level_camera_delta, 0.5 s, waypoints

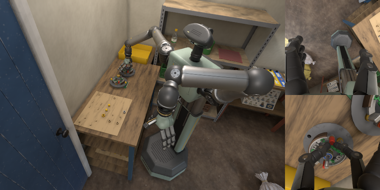R -80 1039 1459, 0 100 0, -88 0 -48, 5, tips 0 -13 145, 23 102 129, 0 10 147, -23 102 129. L 125 626 405, 0 100 0, -52 0 86, 126, tips 0 76 145, 23 -74 147, 0 -74 147, -23 -74 147. Base. Camera 1135, 6 70 71, 100 -8 0

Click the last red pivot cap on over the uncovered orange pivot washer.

R500511499499500502495t500509498i500500500m500488496r500499501 L501500499500500500500 B500500500
